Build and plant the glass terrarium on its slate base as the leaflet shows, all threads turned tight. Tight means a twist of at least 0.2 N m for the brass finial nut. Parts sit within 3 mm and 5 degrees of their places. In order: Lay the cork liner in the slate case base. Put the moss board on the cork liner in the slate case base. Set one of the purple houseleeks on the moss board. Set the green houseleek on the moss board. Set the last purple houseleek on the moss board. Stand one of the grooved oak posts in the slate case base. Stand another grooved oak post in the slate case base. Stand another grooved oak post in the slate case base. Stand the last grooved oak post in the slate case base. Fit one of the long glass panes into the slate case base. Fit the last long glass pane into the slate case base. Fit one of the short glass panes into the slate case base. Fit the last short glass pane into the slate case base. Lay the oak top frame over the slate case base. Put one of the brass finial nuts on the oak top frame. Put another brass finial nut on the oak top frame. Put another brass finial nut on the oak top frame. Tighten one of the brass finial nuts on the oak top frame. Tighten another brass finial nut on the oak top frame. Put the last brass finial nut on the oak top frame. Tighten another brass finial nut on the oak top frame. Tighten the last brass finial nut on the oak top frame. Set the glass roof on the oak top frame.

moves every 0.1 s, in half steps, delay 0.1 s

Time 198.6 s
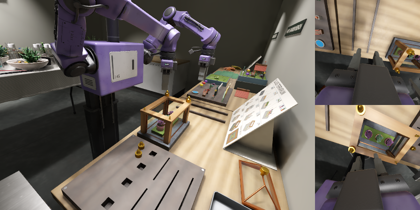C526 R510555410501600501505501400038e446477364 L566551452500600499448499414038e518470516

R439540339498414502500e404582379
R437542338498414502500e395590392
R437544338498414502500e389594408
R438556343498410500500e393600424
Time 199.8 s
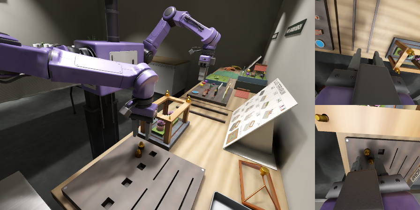C526 R490585358500600500596500471038e412514330 L566551452500600500448499414038e518470516

hold
hold
hold
R500514500 L498486498500486500500
R498530500 L495472493500468500500
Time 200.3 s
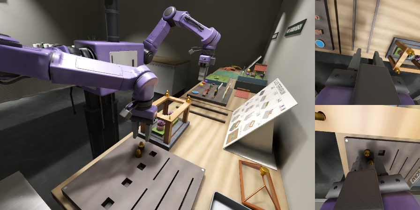C526 R490587358500600500596500472038e413515330 L566551452500600500448500414038e518470516

R498548500 L483464472500432500500e464474460
R498556500 L468468446500400500500e449466428
R500550500 L451486416502374500500e439464397
R500538500 L439504395502362500500e433470374
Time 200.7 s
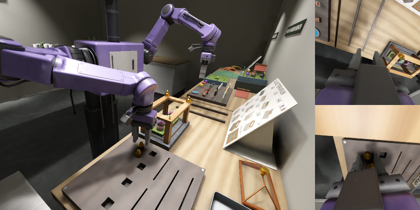C526 R490592358500600500596500472038e414516329 L564547449500600499475499403038e513466511

R500522500 L432518382500356500500e428482364
R500512500500500500462 L428524380500354500500e424496365
L426526379498352500500e427508373
L428530384498352500500e453518398
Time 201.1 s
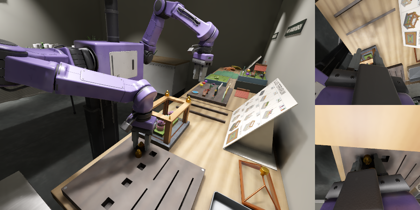C526 R490597358500600500596500472029e415518329 L554548432500600501549501413038e502462490

L436546399498354500500e467524414
R500498500 L450564418498358500500e473528419
R500482500 L468580446498380500500e481530430
R500460502500492500500 L483586470498408500500e500528448
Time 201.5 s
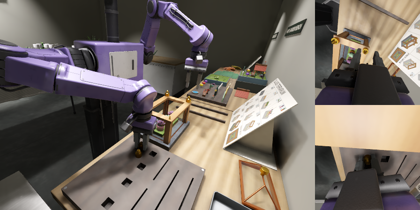C526 R490597358500600500596500472023e415518329 L544554415500600500597500474038e495466475

R500434504500456500500 L491572489500446500500e513522469
R499414506500412500500 L496554498498472500500
R501406512500376500500 L500532502
R500404518500358500500e490490501 L500518500
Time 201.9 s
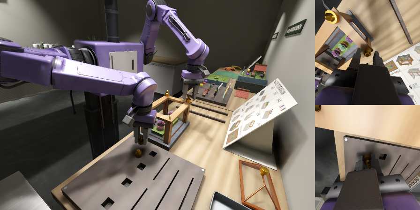C526 R490589358500600500599500490023e413516330 L542566411500600500599500514038e495469468

R499410526500352500500
R498416534500350500500
R499422542500350500500
R499428550500348500500
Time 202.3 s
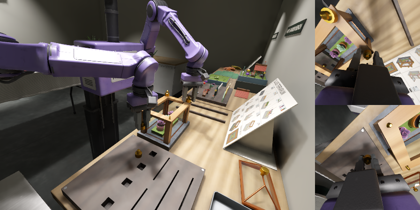C526 R490575361500600500578500563023e412514330 L542568411500600500599500516038e496470467

R500434560500348500500e526492503
R499440566500348500500e534494504
R498446570500350500500e540496504
R498452570500350500500e544498505
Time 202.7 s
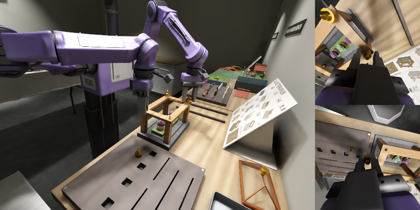C526 R490564370500600500506500600023e416512331 L542568411500600500599500516038e496470467

R499472564500350500500e546508505
R500492554500352500500e540522500
R500516538500362500500e532538497
R499532524500380500500e525544497
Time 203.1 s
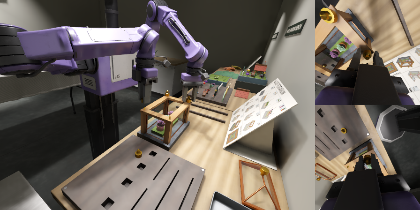C526 R490558381500600500431500572023e423513331 L542568411500600500599500516038e496470467

R500536514500412500500e519546496
R499530506500444500500e509542495
R500520502500472500500
R500514502
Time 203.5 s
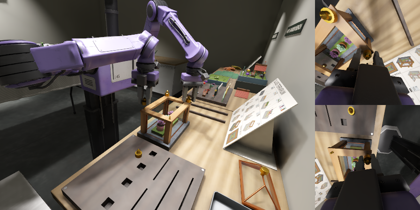C526 R490563384500600500403500525023e426520330 L542568411500600500599500516038e496470467

R500508500500496500500
hold
hold
hold
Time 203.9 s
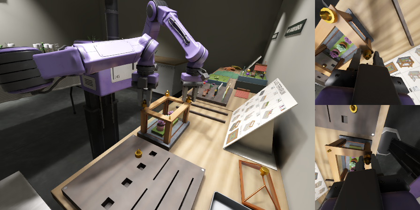C526 R490565384500600500402500520023e426522330 L542568411500600500599500516038e496470467

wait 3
R500502502
R500506502
R500510502
R500514502 L500500502500500500462
R500518500e500518498
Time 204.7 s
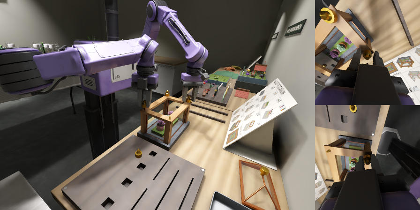C526 R490566384500600500402500520023e426522330 L542568411500600500599500516038e496470467

R500518500
hold
hold
R500502502
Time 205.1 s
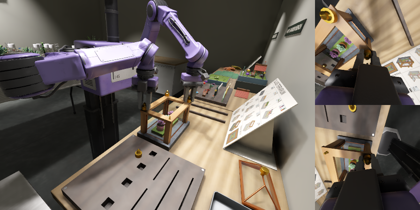C526 R490568384500600500402500520023e427525330 L542568411500600500599500516024e496470467

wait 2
R500502502500524500500
R500504502500554500500 L500500502500504500500
R500504502500596500500 L500502500500526500500
R500504502500628500500e494470501 L500502500502554500500
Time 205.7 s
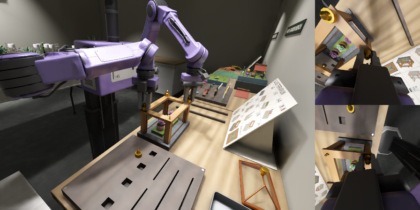C526 R490568384500600500404500529022e427524330 L542568411500600500599500515024e496470467

R500504502500650500500 L500504502502594500500
R500504502500660500500 L500504502500626500500
R500504502500664500500e492464503 L500504502500650500500
R500504500500666500500 L500504502500660500500
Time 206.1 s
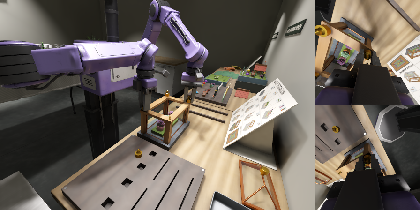C526 R490568384500600500448500585022e426518330 L542568411500600500597500476024e500470470

R500504500500666500500 L500504502500664500500e575514548
R500504500500666500500 L500504502502664500500
R500504500500666500500e493458509 L498504502502666502500
R500504500500666500500 L498504502502666502500
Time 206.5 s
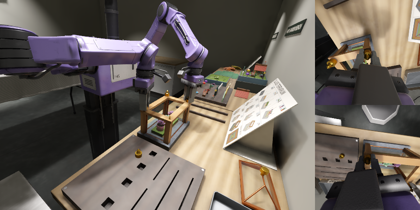C526 R490568384500600500533500594022e425512332 L542568411501600500544499410024e511471477

R500504500500666500500 L498504502502666502500e577538547
R500504500500664500500 L498504502502664502500
R500504500500666500500e494458515 L498504502502664502500
R500504500500666500500 L498504502502664502500
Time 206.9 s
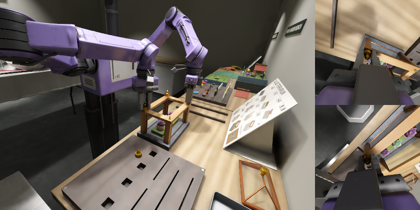C526 R490568384500600500594500533022e424504334 L542569411501600500457500410023e522476484

R500504500500666500500 L500504502500666500500e565556535
R500504500500666500500e496452522 L500504502500666500500
R500504500500666500500 L500504502500666500500
R500504500500666500500e495448528 L500504502502664500500
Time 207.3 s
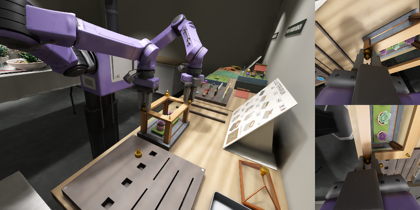C526 R490568384500600500585500447022e423497337 L542569411500600500403500476023e532484489

R500504500500666500500 L500504502502664500500
R498504500500666500500e496444538 L500504502502664500500e542564519
R498504500500666500500 L500504502500666500500
R498504502500666500500e499440548 L500504502500666500500
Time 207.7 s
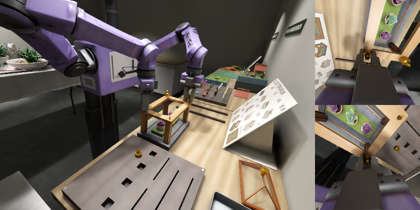C526 R490569384500600500512500401022e422488342 L542569411500600500421500561023e539492492

R500504502500664500500 L500504502500666500500
R500504502500664500500e504436561 L500504502500664500500e529562509
R500504502500666500500 L500504502500664500500
R500504502500666500500e506436577 L500504502500664500500e524564505
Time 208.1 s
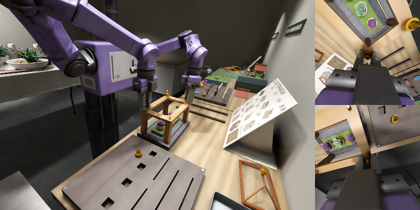C526 R490569384500600500431500428022e422478350 L542569411501600500498500600023e544501494

R500504502500666500500 L500504502500664500500
R500504502500666500500e509444589 L500504502502664500500e516562502
R500504502500666500500 L500504500502666500500
R500504502500662500500e514454596 L500504500502666500500
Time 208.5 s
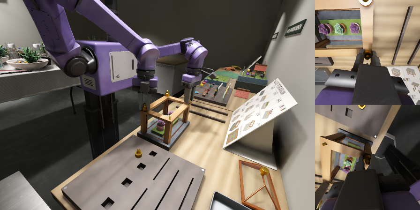C526 R490569384500600500400500508022e423468363 L542569411501600500576500565023e547511495

R500504502500642500500 L500504500500666502500
R500504502500614500500 L500504500500660500500e508558497
R500504502500574500500e512482558 L500504500500640500500
L500504500500612500500
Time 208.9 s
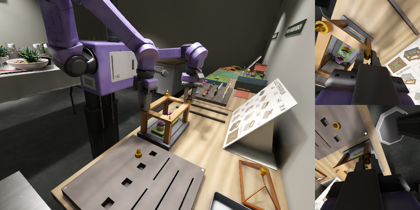C526 R490569384500600500436500577022e424462377 L542569411500600500598500482023e549519495

L500504500500572500500
hold
hold
hold
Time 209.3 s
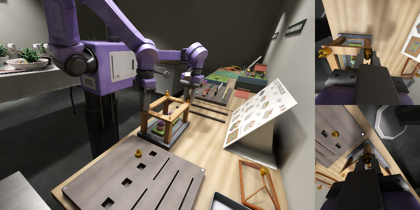C526 R490569384500600500450500587022e425460381 L542569411500600500578500437023e549524495

hold
hold
R502504500500476500512 L500502502500476500511
R502504500500446500500 L500502502500448500500
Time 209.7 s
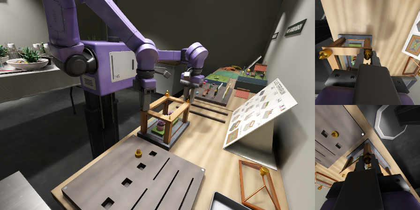C526 R490569384500600500450500587023e425460381 L542569411500600500577500436024e549524494

R502504500500404500500e492520439 L500502500500404500500e498472504
R500500500500372500500 L500500500500372500500
R498500500500352500500e486542404 L498500498500350500500e494456501
R500500500500342500500 L500498498500342500500
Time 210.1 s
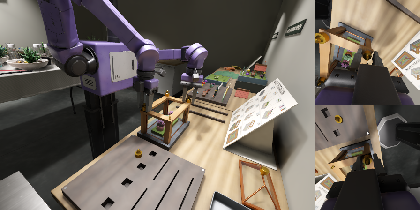C526 R490569384500600500414500551034e424463374 L542569412500600500598500481034e549520495

R500500500500338500500e489558400 L500498500500338502500
R502500500500338500500 L500498500500336500500
R500500500500338500500e493566413 L500500502500336500500e486446500
R500500500500338500500 L500500500500336500500
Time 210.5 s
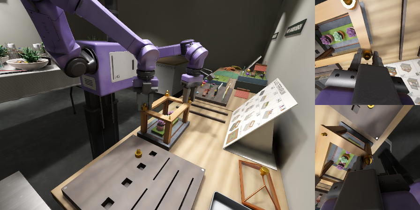C526 R490569384500600500406500466034e423471359 L542569411500600500577500564034e547512495

R500500498500338500500e496568429 L500500500500336500500e482450498
R500500498500336500500 L500498500500336500500
R500500500500336500500e500568444 L500498500500336500500e477446493
R500500500500336500500 L500498500500338500500
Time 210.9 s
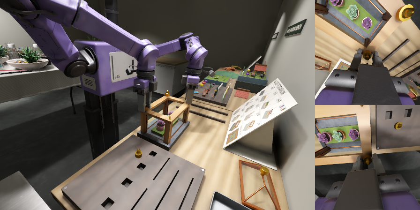C526 R490569384500600500467500406034e422482347 L542569411500600500498500600034e545503495

R500500500500338500500e503562456 L500500500500338500500
R500500500500338500500 L500500500500338500500e467444486
R500500500500338500500 L500500500500336500500
R500500500500336500500e503556470 L500500502500336500500e462444482
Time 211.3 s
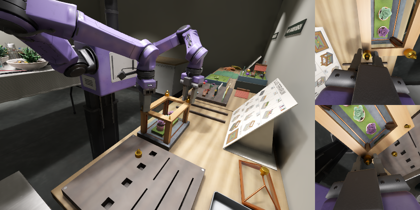C526 R490569384500600500553500415034e422491340 L542569411500600500422500562034e540494493

R500500500500336500500 L502498502500336500500
R498500500500336500500e505554476 L500498502500336500500e454446477
R500500500500338500500 L500498500500336500500
R500500500500338500500 L500500500500336500500
